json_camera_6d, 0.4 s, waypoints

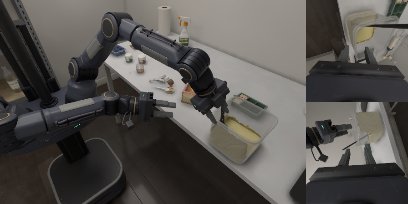R 67 30 669, 99 11 7, -13 72 68, 40. L 226 44 617, 52 65 55, 76 -65 6, 45. Camera 654, -3 -75 -66
{"right": {"position": [0.067, 0.030, 0.669], "rotation": [-0.023, 0.680, -0.732, -0.128, 0.725, 0.677], "gripper": 0.040}, "left": {"position": [0.226, 0.044, 0.617], "rotation": [-0.399, -0.388, 0.831, 0.756, -0.651, 0.060], "gripper": 0.045}}

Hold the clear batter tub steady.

{"right": {"position": [0.067, 0.030, 0.669], "rotation": [-0.024, 0.680, -0.732, -0.128, 0.725, 0.677], "gripper": 0.040}, "left": {"position": [0.227, 0.018, 0.623], "rotation": [-0.146, -0.551, 0.822, 0.827, -0.524, -0.205], "gripper": 0.045}}
